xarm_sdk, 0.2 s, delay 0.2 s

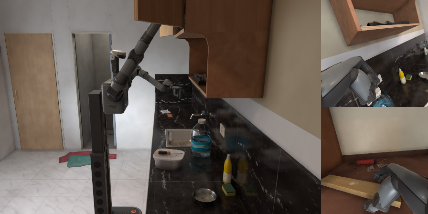R 584 -119 1077, 35 59 -73, 92 -36 16, 65, tips 17 6 123, 27 87 125, 6 88 125, -13 39 66. L 587 203 521, 21 -54 -82, -79 39 -47, 0, tips 24 -43 81, 23 -47 124, 6 -44 75, -13 -40 67. Camera 405 -1947 961, 0 97 -24, 100 0 0
right.set_servo_cartesian([583.7, -119.0, 1077.3, 167.8, -41.7, 76.8])
right.set_gripper_position(575)
right.move_thumb(17.2, 5.9, 123.3)
right.move_index(27.2, 86.5, 124.7)
right.move_middle(5.6, 88.2, 124.7)
right.move_ring(-13.0, 39.5, 66.3)
left.set_servo_cartesian([587.1, 202.9, 521.2, -150.3, -20.1, -127.3])
left.set_gripper_position(0)
left.move_thumb(23.7, -43.3, 80.7)
left.move_index(23.5, -46.8, 123.7)
left.move_middle(5.6, -44.0, 75.0)
left.move_ring(-13.1, -40.4, 66.8)

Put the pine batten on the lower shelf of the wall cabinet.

right.set_servo_cartesian([573.8, -130.0, 1093.5, 162.8, -43.9, 83.3])
right.set_gripper_position(572)
right.move_thumb(17.1, 6.0, 123.4)
right.move_index(26.9, 87.5, 124.7)
right.move_middle(5.6, 87.4, 124.8)
right.move_ring(-13.0, 41.1, 70.1)
left.set_servo_cartesian([588.0, 202.3, 520.8, -150.3, -20.1, -127.2])
left.move_thumb(23.0, -43.5, 80.4)
left.move_index(23.5, -46.8, 123.2)
left.move_middle(5.6, -44.1, 74.8)
left.move_ring(-13.0, -40.4, 66.7)
